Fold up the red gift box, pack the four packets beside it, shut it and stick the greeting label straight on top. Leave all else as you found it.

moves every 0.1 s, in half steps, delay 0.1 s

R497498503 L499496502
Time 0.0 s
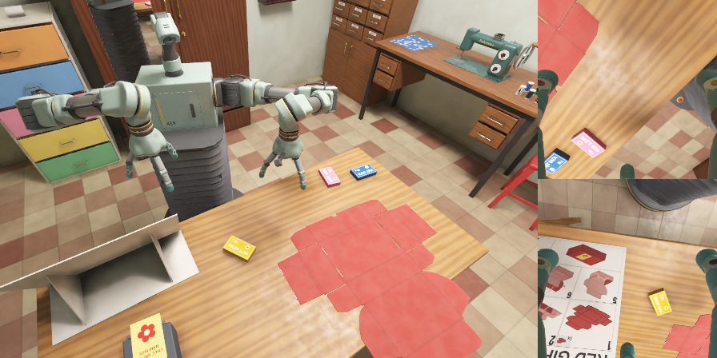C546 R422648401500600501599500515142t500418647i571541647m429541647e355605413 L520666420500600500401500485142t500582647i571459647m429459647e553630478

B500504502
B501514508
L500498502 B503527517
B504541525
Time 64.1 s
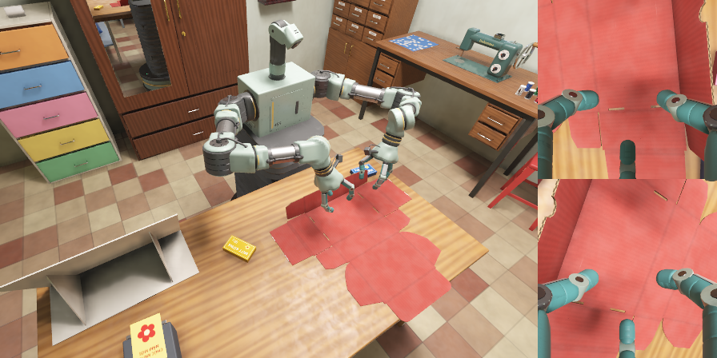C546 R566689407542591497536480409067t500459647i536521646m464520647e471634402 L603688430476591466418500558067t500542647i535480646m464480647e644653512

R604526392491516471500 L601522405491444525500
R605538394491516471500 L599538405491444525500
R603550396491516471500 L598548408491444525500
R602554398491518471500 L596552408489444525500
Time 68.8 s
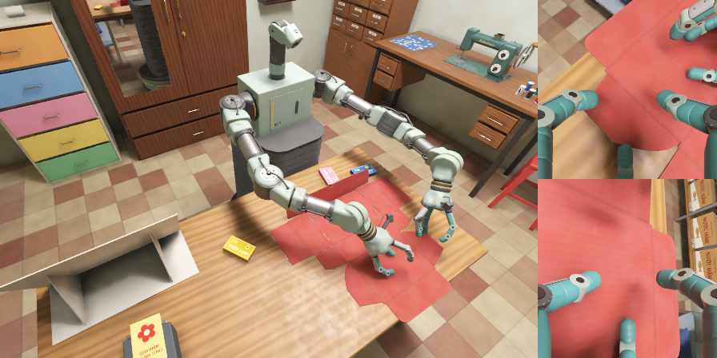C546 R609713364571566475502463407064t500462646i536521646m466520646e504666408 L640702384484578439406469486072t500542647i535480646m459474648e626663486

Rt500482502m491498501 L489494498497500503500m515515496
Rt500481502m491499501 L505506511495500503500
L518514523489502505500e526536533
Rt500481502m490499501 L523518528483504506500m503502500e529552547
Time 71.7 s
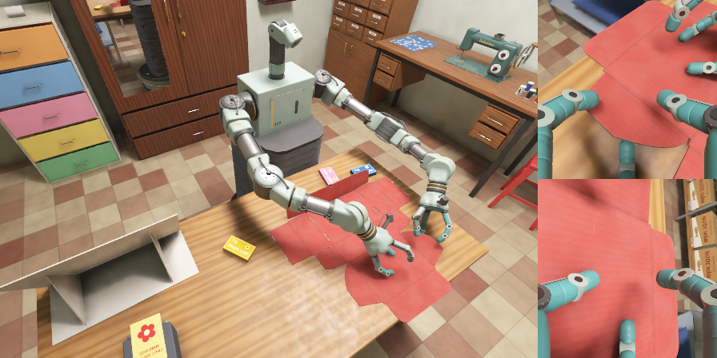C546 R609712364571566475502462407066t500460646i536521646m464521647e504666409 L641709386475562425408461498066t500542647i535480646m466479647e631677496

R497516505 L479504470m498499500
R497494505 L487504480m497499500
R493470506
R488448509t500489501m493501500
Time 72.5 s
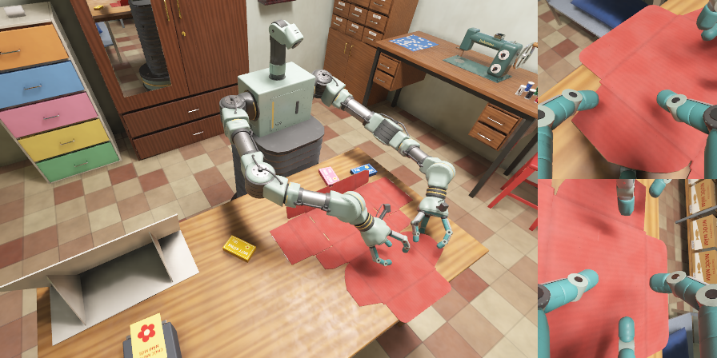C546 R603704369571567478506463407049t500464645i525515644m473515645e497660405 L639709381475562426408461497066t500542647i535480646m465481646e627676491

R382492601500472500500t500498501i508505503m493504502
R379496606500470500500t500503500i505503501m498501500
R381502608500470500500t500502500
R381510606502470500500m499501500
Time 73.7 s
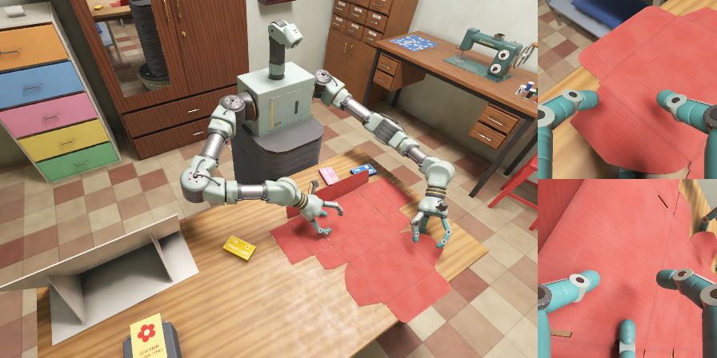C546 R561712406575566504537462415065t500461646i536521647m465521646e448664403 L638709381476562426408461497067t500542647i535480646m465479647e627676491

Rt500496501 L479498472493502504500
L480488468485504508500m496500501
Rt500493502m498497501 L487470472476504512500
Rt500492503m497497501 L497452486469504515500m498502500
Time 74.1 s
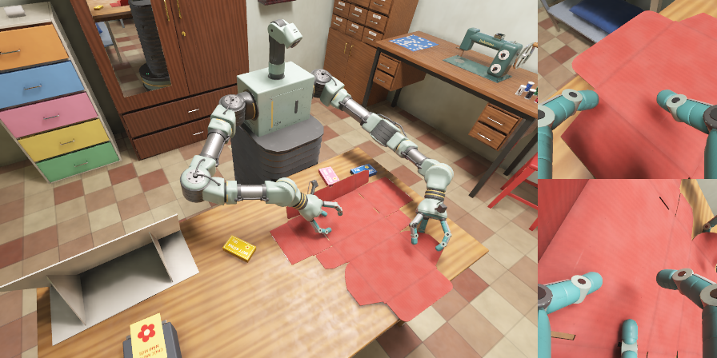C546 R561713406575566504538463415063t500463645i536521647m466523646e448665404 L635707378473558423409459501069t500542647i535480646m461477647e624675488

Rt500492503 L502430501464502521500m501502500
Rt500491503m496497501 L504410516463504525500m503503500
Rt500490503m495497501 L502398528462508531500m505504500
Rt500489502 L497392540465512535500m507504499
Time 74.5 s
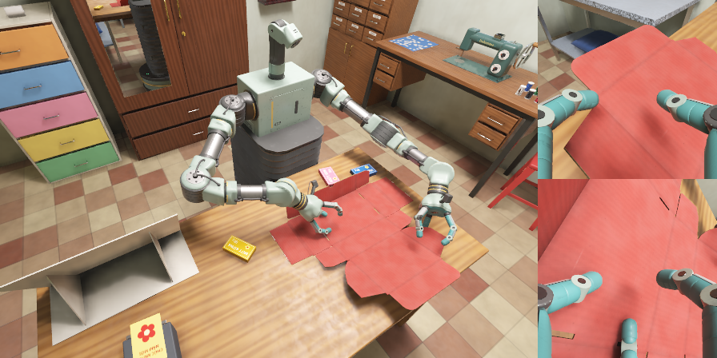C546 R561713406575566505538463415063t500463646i536521647m466522646e448664404 L636696377466539414414450511072t500542647i535480646m458476647e625678491

Rt500488502m495496500 L491394551469518536500m508505499
Rm494496500 L483400561473524535500m509506499
Rt500487502 L475408571475532534500m509506499
Rm494497501 L469420579479536534500m508506498
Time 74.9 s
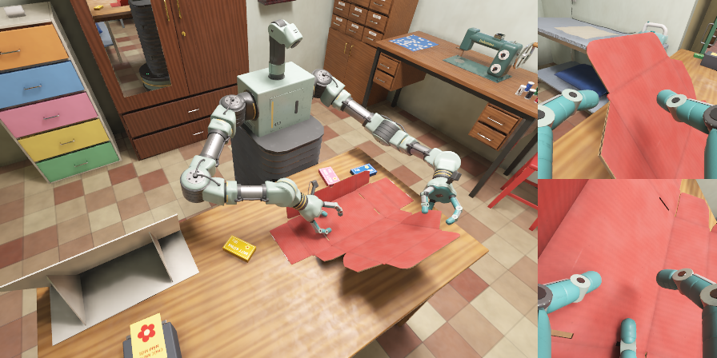C546 R561712406575566505538463415064t500462646i536521647m466521646e447664403 L634679385452516414427438529069t500542647i535480646m462477647e630681497

Rt500486503m493497501 L464430584483540533500m506506498
L460442591486542530500m504506499
Rt500486503 L453456597491544525500
Rt500485502m492498500 L446470605494542520500m501505500e509532541
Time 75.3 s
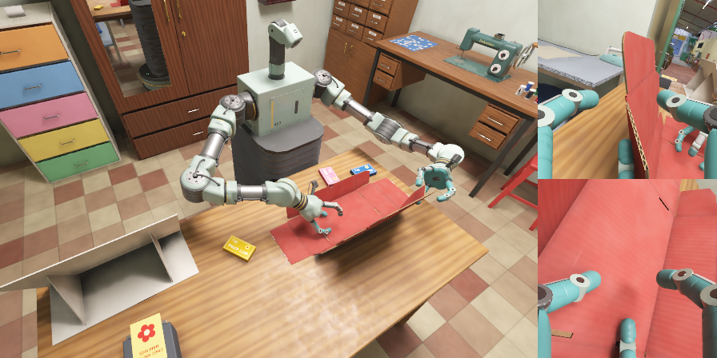C546 R561712406575566505538463415064t500461646i536521647m466520647e447664403 L627667400433497426448431550065t500542647i535480646m468480646e633683502

R500526500499502502500m492498501 L440486612497538513500m499504500e510544553
Rt500484502 L434502616501534506500m498503500e511550563
Rt500484502m492498501 L435512609503530497500m497502500
Rt500484502m491499501 L443518591504524493500m496501501
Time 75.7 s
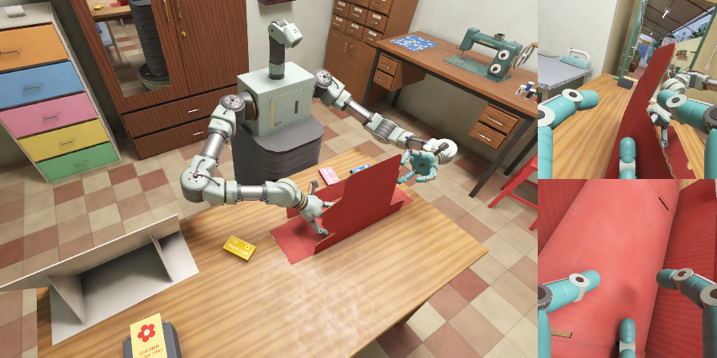C546 R561712405575566505538463415064t500461646i536521647m466520646e448664403 L617664418419491441464429560063t500542647i535480646m468482646e635690511

Rt500483502 L460516558504516493500m496500501
L489506513501504498500m496500501
Rm490500501 L519494467499494502500m496500500
L544482424497482507500m497499500
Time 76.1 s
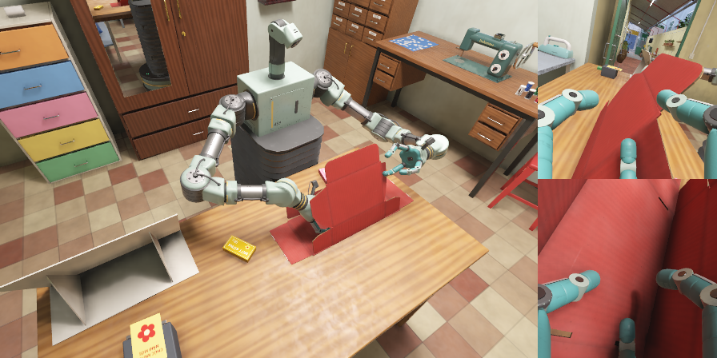C546 R561712405575566504538463415064t500461646i536521647m466519646e448664403 L611667427415495448466429562065t500542647i535480646m466482647e636694519

L560480398497474507500m497498500
Rm489500501 L567488382498468500500
L567504380501462494500m498498500
Rm489501501 L559522384504458483500
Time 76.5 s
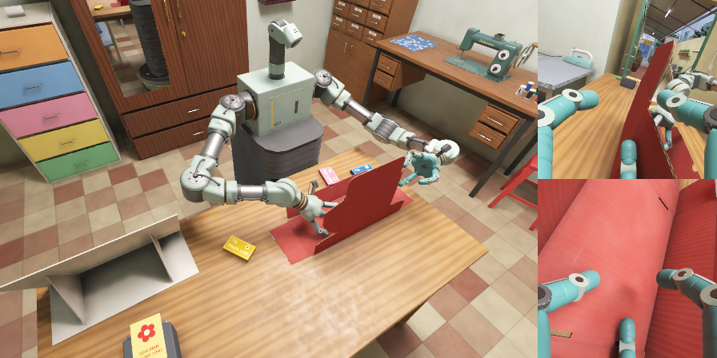C546 R561712405575566505538463415064t500461646i536521647m466519646e448664403 L621664411423492437460429558067t500542647i535480646m464481646e634688509

L553540391507454476500
Rm488501501 L544554399512452471500m499499500
Rm488502501 L540568407517454467500
L532578417521460464500
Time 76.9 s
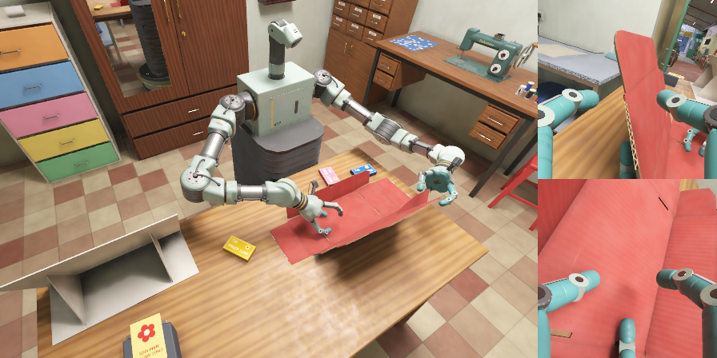C546 R561712405575566505538463415064t500461646i536521647m466519646e448664403 L630671393440504420439433542068t500542647i535480646m463479646e631682500

Rm487502501 L526580428521466466500m500500501
Rt500483501 L518570446518474471500m501501500
L512550464514482480500
Rm487503500 L506528482
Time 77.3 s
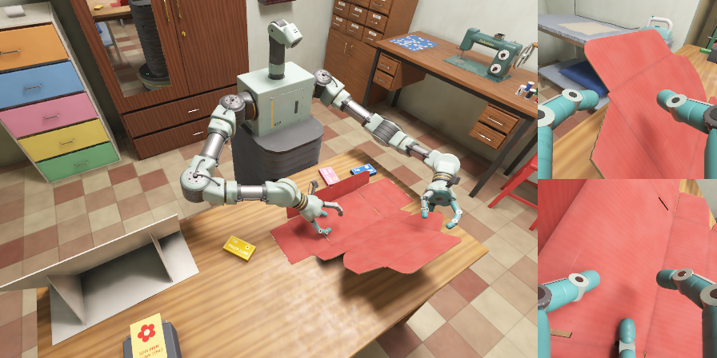C546 R561712405575566504538463415065t500460646i536521647m466519646e448664403 L635684381458523412422442523067t500542647i535480646m463479647e628681495

Rm486503501 Lm501500500
Rm486504501
hold
Rm486504501
Rt500484502
hold
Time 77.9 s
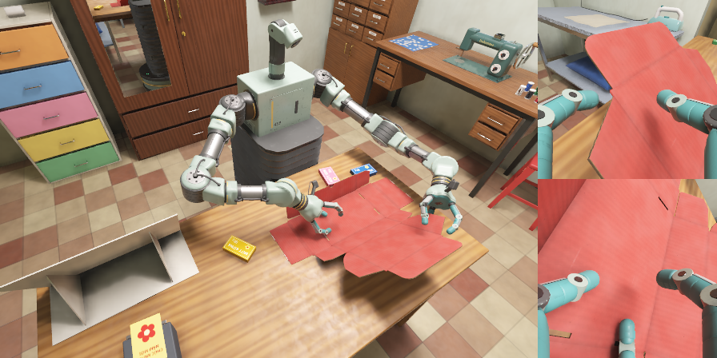C546 R561712405575566504538463415066t500460646i536521647m465521646e448664403 L636687379461526412419444519067t500542647i535480646m464479647e628680494

hold
Rt500484503m486504502 L500498502
Rm485504502
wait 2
R499504502
R496482499
R484460493499504502500
R463446484t500489500 L499496502
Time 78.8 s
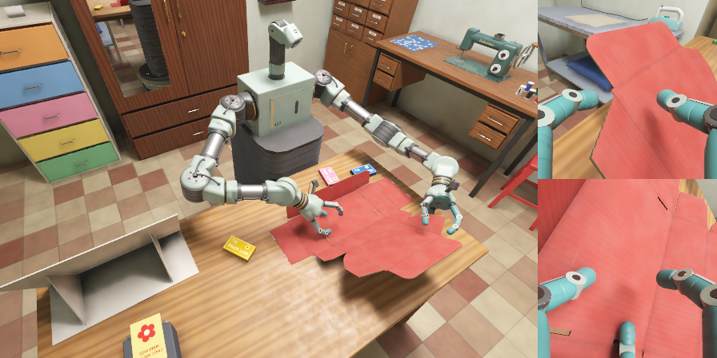C546 R561711405574567504538463415076t500452648i536521647m458523648e448663403 L636687379461526412419444519067t500542647i535480646m464479647e628680494

R426446466t500503499m499500500
R396460448502504500500t500511499m510498499
R384478441517514502500t500512499m512497499
R395488444533526503500t500508499m510497499
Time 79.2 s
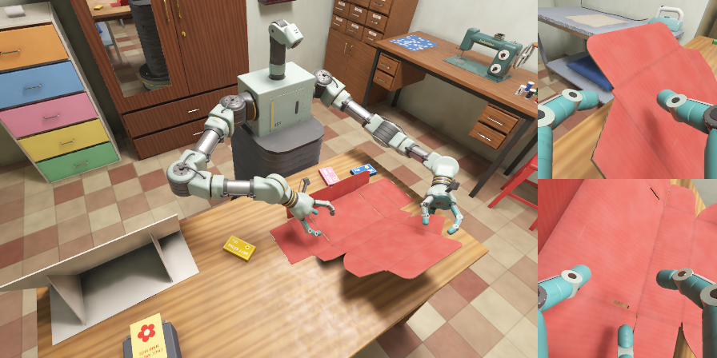C546 R549704399574567502536463414076t500453648i536521647m457523648e438659406 L636687379461526412419444519067t500542647i535480646m464479647e628680494

R425494460550540505500
R455498475561548506500
R475502487570554508500t500501500
R482504492572556510500e500498500
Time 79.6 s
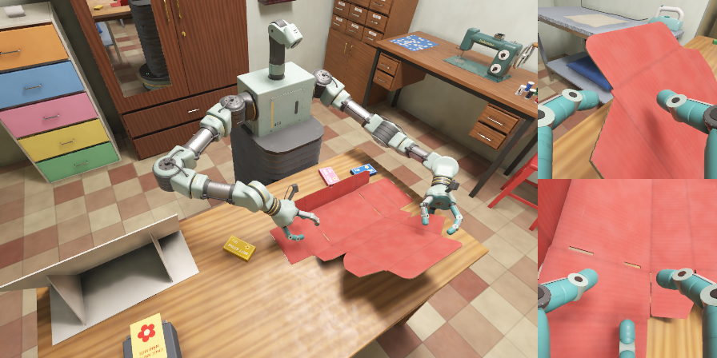C546 R537703392573568505516490402067t500458647i536521647m464521647e427658410 L636687379461526412419444519067t500542647i535480646m464479647e628680494

R482504492572556508500e500498500
R480504492572556508500e500500500
R480504492572556508500e498500500
R480504492572556508500
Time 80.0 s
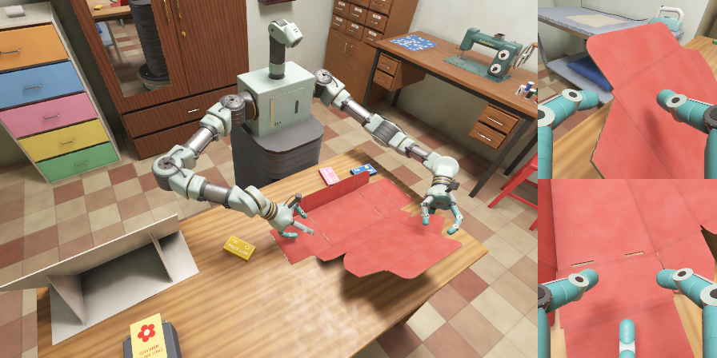C546 R534704390572569510484531406067t500459647i536521647m464521647e426658411 L636687379461526412419444519067t500542647i535480646m464479647e628680494

R482504492572556508500
R482504492572556508500
R482504492572556510500
R482506492570556508500
